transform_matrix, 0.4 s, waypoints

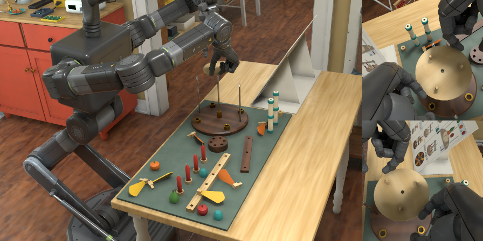R 479 98 256, -43 -7 -90, 47 83 -29, 13, tips 15 27 125, 15 66 125, 6 43 74, -10 40 66, -22 39 60. L 407 208 260, -34 -30 -89, -91 -12 39, 13, tips 15 -27 124, 15 -66 125, 6 -44 74, -10 -40 66, -21 -39 60. Base. Camera 1084 -1247 955, -42 74 -52, 89 45 -8
right matrix: -0.771 0.468 -0.433 0.479 0.546 0.835 -0.070 0.098 0.328 -0.290 -0.899 0.256; gripper: 0.013; thumb: 0.015 0.027 0.125; index: 0.015 0.066 0.125; middle: 0.006 0.043 0.074; ring: -0.010 0.040 0.066; little: -0.022 0.039 0.060
left matrix: 0.224 -0.915 -0.336 0.407 -0.946 -0.121 -0.302 0.208 0.236 0.385 -0.892 0.260; gripper: 0.013; thumb: 0.015 -0.027 0.124; index: 0.015 -0.066 0.125; middle: 0.006 -0.044 0.074; ring: -0.010 -0.040 0.066; little: -0.021 -0.039 0.060
base: 0.000 0.000 0.000

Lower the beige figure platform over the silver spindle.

right matrix: -0.774 0.459 -0.436 0.476 0.536 0.841 -0.067 0.100 0.336 -0.286 -0.897 0.222; gripper: 0.015; thumb: 0.015 0.027 0.124; index: 0.016 0.071 0.127; ring: -0.010 0.040 0.067; little: -0.021 0.038 0.060
left matrix: 0.215 -0.918 -0.334 0.406 -0.946 -0.110 -0.306 0.205 0.244 0.382 -0.891 0.226; gripper: 0.016; index: 0.015 -0.072 0.127; little: -0.021 -0.039 0.059
